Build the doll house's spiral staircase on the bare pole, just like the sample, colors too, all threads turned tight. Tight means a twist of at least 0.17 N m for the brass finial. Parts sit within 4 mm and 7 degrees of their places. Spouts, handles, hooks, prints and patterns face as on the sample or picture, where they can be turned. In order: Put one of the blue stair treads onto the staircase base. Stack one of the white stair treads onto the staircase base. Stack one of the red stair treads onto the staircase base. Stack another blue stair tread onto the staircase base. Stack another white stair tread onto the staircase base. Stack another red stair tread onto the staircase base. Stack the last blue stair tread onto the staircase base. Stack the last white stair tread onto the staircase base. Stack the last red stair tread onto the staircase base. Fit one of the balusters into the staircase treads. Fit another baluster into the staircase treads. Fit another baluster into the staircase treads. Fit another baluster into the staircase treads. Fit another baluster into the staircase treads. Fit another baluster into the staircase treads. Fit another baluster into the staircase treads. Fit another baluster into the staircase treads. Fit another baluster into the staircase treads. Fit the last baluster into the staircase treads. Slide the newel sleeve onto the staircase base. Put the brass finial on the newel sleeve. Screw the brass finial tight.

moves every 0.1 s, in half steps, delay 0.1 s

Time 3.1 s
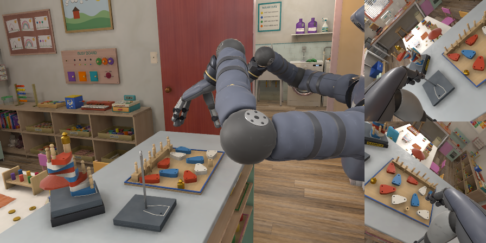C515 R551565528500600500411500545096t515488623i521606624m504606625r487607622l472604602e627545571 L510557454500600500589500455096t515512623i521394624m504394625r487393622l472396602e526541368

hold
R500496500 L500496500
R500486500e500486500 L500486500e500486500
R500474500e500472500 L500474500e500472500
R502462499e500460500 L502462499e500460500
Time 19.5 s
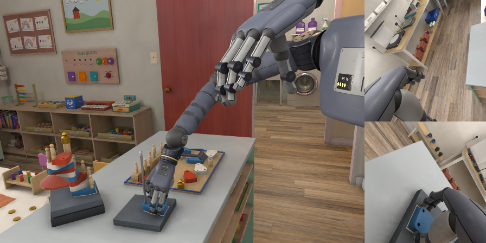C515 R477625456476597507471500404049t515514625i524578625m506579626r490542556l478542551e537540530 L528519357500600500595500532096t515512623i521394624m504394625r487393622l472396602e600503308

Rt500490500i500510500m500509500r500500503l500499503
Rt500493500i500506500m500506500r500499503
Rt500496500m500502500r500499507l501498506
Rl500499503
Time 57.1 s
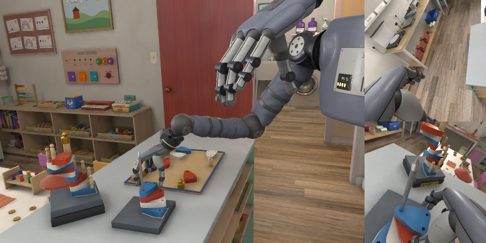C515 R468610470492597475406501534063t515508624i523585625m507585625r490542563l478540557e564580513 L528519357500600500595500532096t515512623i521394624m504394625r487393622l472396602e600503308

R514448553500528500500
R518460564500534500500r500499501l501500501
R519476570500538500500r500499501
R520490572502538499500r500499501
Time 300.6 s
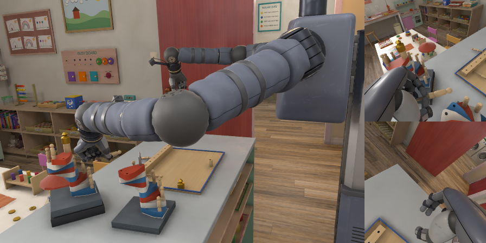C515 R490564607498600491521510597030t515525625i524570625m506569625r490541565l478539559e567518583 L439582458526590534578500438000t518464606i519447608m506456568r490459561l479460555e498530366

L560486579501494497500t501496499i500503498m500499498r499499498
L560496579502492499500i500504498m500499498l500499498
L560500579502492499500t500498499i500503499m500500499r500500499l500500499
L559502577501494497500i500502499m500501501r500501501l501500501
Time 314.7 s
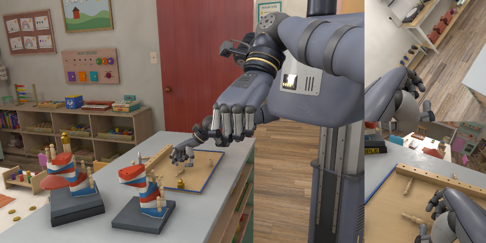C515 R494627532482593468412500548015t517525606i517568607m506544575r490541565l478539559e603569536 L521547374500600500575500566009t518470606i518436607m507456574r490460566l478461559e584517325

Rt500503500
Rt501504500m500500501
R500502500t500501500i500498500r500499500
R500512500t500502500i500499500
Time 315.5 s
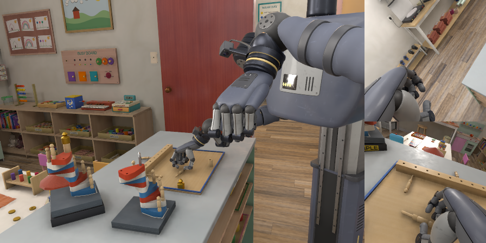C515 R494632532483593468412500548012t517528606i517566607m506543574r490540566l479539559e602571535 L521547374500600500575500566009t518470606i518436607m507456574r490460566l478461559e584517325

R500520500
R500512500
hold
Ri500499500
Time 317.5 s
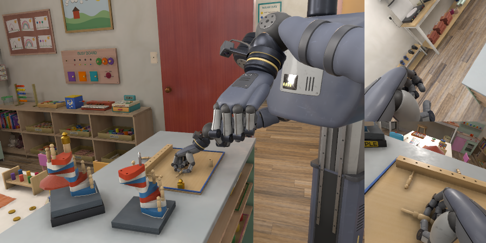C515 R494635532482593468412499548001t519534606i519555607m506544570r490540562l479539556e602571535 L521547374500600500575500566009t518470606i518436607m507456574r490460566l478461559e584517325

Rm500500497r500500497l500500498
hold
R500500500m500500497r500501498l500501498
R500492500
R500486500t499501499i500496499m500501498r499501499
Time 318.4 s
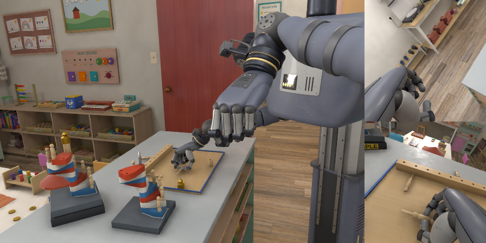C515 R493631532483594470412500548002t518533606i519556608m506544565r490541558l479541553e602570536 L521547374500600500575500566009t518470606i518436607m507456574r490460566l478461559e584517325

R478432509523498488500
R474426511526500485500e454500539
R472428510528500484500e438500548
R472446512530500483500e432506540
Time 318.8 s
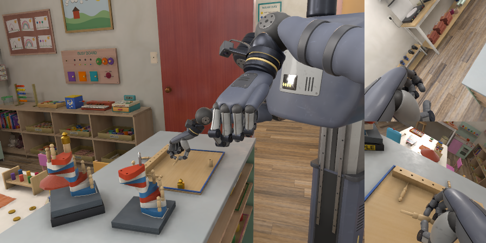C515 R489616535493599487412500547002t517533606i519555608m506544567r490541560l478541555e592571543 L521547374500600500575500566009t518470606i518436607m507456574r490460566l478461559e584517325

R472464512531500485500e428510530
R472482512531498485500
R473494509530498483500
R472500512530500483500
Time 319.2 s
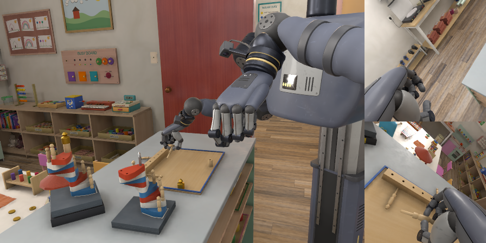C515 R484610538503600506412500547002t517533606i519555608m506544567r490541560l478541555e581573548 L521547374500600500575500566009t518470606i518436607m507456574r490460566l478461559e584517325

R472502512530500483500
R472502512531498485500
R472502512531498485500
R474502511531498485500
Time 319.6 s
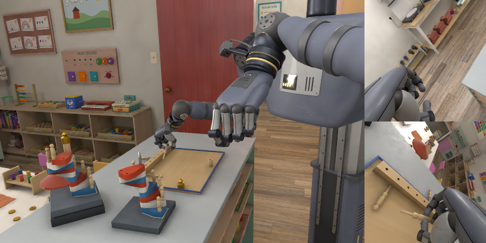C515 R479610541515595528411500546002t517533606i519555608m506544567r490541560l478541555e566574551 L521547374500600500575500566009t518470606i518436607m507456574r490460566l478461559e584517325

R474502511531500485500
R474502511531500485500
R472502512530498483500
R472504512530498483500
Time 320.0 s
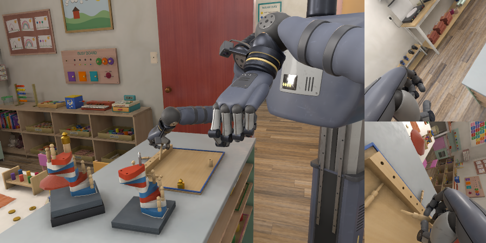C515 R473610544525584549411500546002t517533606i519555608m506544567r490541560l478541555e552573551 L521547374500600500575500566009t518470606i518436607m507456574r490460566l478461559e584517325

R472504512531500485500
R474504511529500486500
R475504513529498486500
R475504513531498485500
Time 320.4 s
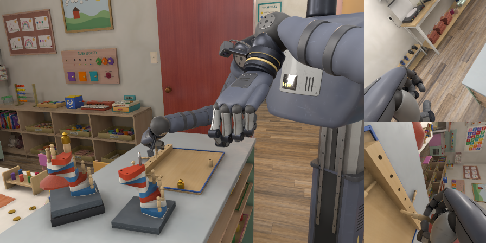C515 R468610548534567566411500545002t517533606i519555608m506544567r490541560l478541555e540572549 L521547374500600500575500566009t518470606i518436607m507456574r490460566l478461559e584517325

R475504513531498485500e453492485
R475504513529500486500
R477504512525500487500
R484502509518500492500
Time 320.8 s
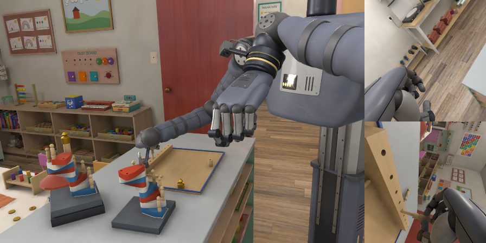C515 R462610552540544580411500545002t517533606i519555608m506544567r490541560l478541555e529571545 L521547374500600500575500566009t518470606i518436607m507456574r490460566l478461559e584517325

R492500506511498495500
hold
R500500500
R500500500500500500500
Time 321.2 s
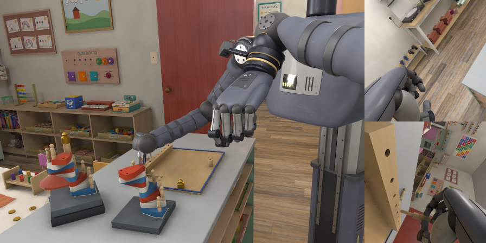C515 R460610553541537583410500544002t517533606i519555608m506544567r490541560l478541555e527571544 L521547374500600500575500566009t518470606i518436607m507456574r490460566l478461559e584517325

hold
R499502498
R499506498502500506500
R499508498505500511500
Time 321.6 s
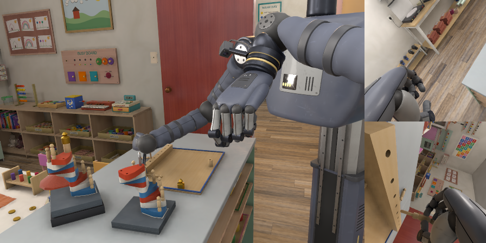C515 R460610553541537583410499544002t517533606i519555608m506544567r490541560l478541555e527571544 L521547374500600500575500566009t518470606i518436607m507456574r490460566l478461559e584517325

R497508499505500511500
R497510499503500507500
R500512500502500506500
R500516500
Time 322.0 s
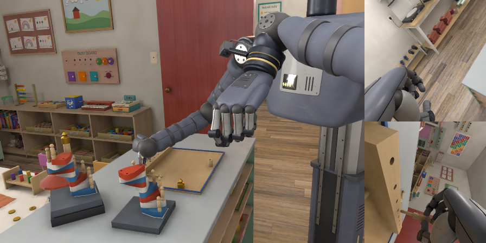C515 R459612552539537585411492544002t517533606i519555608m506544567r490541560l478541555e528572542 L521547374500600500575500566009t518470606i518436607m507456574r490460566l478461559e584517325

R500520500
R500524500
R500524500
R500522500
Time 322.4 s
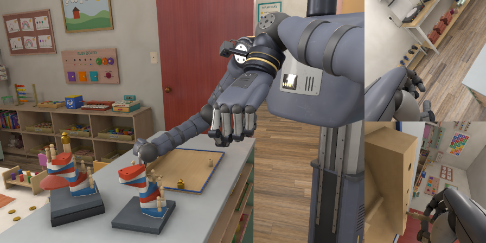C515 R459617552538537585411491544002t517533606i519555608m506544567r490541560l478541555e528574540 L521547374500600500575500566009t518470606i518436607m507456574r490460566l478461559e584517325

R502514499
hold
hold
hold
R500500500i500498499
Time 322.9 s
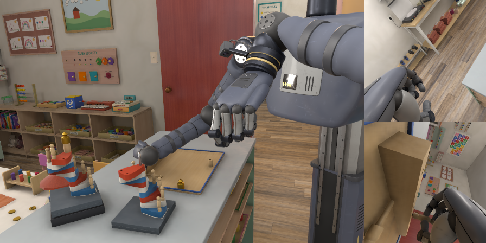C515 R460619552538537585411491544002t517533606i519555608m506544567r490541560l478541555e528575539 L521547374500600500575500566009t518470606i518436607m507456574r490460566l478461559e584517325

R498502501t501500500i500499500
Rt500498500i500502500
Rt500496501i500503500
Rt500496500i500504499
Rt499493500i498510499m500500502r500500502l500499501
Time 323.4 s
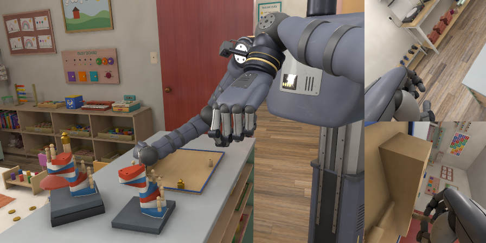C515 R459619552538537585411491544006t518530606i519558608m506544567r490541560l478541555e528575539 L521547374500600500575500566009t518470606i518436607m507456574r490460566l478461559e584517325

Rt500497500i499508500m500499504l500499503
Rt500499500i499506500m500499505l501498503
Rm500500504r500500502l501499503
Rm500500503
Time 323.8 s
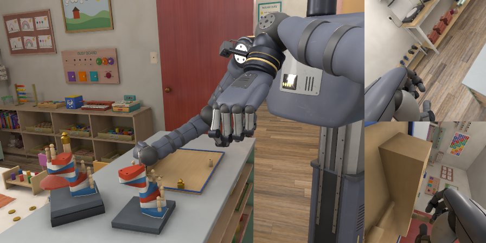C515 R459619552538537585411491544014t517526606i517566608m506543571r490541561l478539557e528575539 L521547374500600500575500566009t518470606i518436607m507456574r490460566l478461559e584517325

Rr500500502l500500502
R502494499r500500502
R502488499
R500480500r500500502
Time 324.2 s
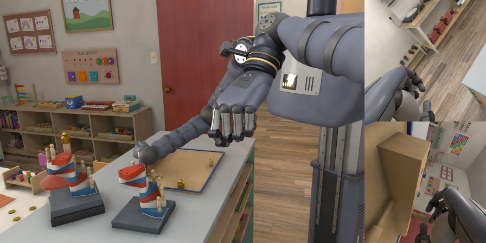C515 R460619552538537585411491544013t517527606i517567608m506543574r490541564l479539560e528575539 L521547374500600500575500566009t518470606i518436607m507456574r490460566l478461559e584517325

R501474502r500499501
R500466500
R500462500r500499501
R500468500500502500500t500502500i500498500
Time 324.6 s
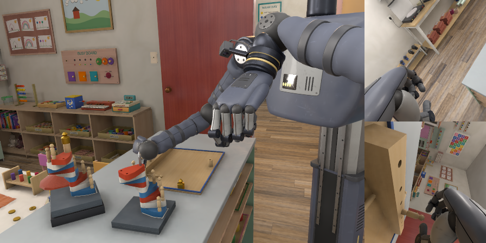C515 R459612552538537585411491544013t517527606i517567608m506543574r490540566l479539560e528573541 L521547374500600500575500566009t518470606i518436607m507456574r490460566l478461559e584517325

R501482497496504502500t500504499i501496499m500500498r500500498l500501498
R504494498489504505500t500501500i500499500m500500501r499500500l501500500
R509498501482502510500m500500501
R514498503478498514500r500500501l500500501
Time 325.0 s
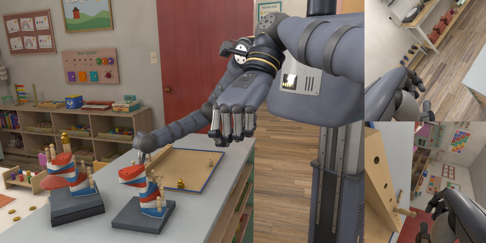C515 R460609552539543582412492546010t518529606i518565607m506543573r490540565l479539559e528572543 L521547374500600500575500566009t518470606i518436607m507456574r490460566l478461559e584517325

R516496506474494515500e535486537
R516494506474494515500
R515494505472496516500
R514496503472500516500
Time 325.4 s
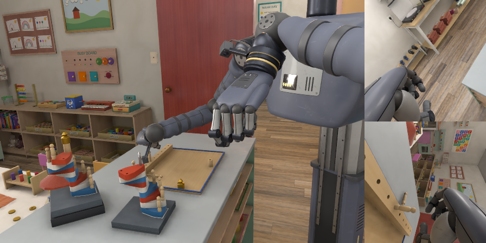C515 R463609553530561573411490545011t517528606i517566608m506543574r490540566l478539560e535570550 L521547374500600500575500566009t518470606i518436607m507456574r490460566l478461559e584517325

R513496501474502515500
R512496497476504515500
R511498495475508513500
R508498494477510512500
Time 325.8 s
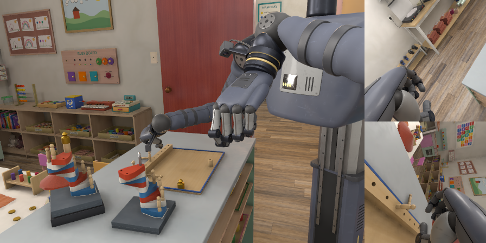C515 R466609552523579557414489550011t517528606i517566608m506543574r490540566l478539560e546570553 L521547374500600500575500566009t518470606i518436607m507456574r490460566l478461559e584517325

R507498491478512514500
R506498489478514514500
R506498489479516513500
R505498487479520513500
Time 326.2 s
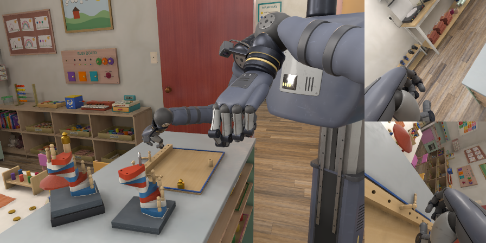C515 R467609549520589540421490560011t517528606i517566608m506543574r490540566l478539560e550574550 L521547374500600500575500566009t518470606i518436607m507456574r490460566l478461559e584517325

R505498485480522515500
R505498485482522514500e507518480
R504498483484522513500e504516479
R504498483485524515500
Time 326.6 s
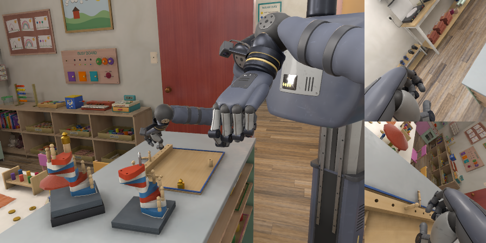C515 R468609546516595526431491572011t517528606i517566608m506543574r490540566l478539560e551577546 L521547374500600500575500566009t518470606i518436607m507456574r490460566l478461559e584517325

R503500481485526515500
R503500481487526514500
R503498481487528516500
R503500481487528516500
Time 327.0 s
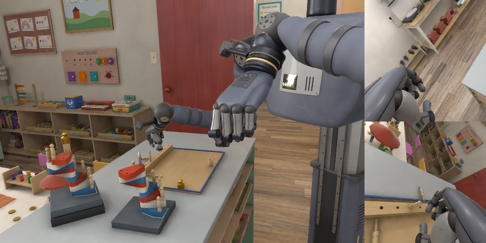C515 R468609541508599513447493584011t517528606i517566608m506543574r490540566l478539560e552581540 L521547374500600500575500566009t518470606i518436607m507456574r490460566l478461559e584517325

R503500481489528515500
R502500480491528515500
R502500480492528517500
R502500480492528517500e499514468
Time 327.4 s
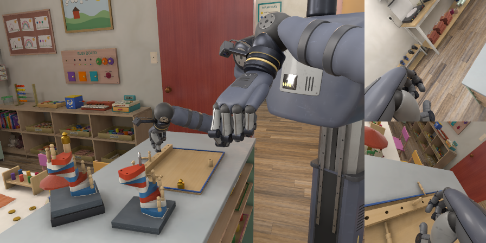C515 R468609537498600505467495594011t517528606i517566608m506543574r490540566l478539560e552586531 L521547374500600500575500566009t518470606i518436607m507456574r490460566l478461559e584517325

R502500480494530516500
R502502480494530516500
R502508480496530517500
R502516480496530517500
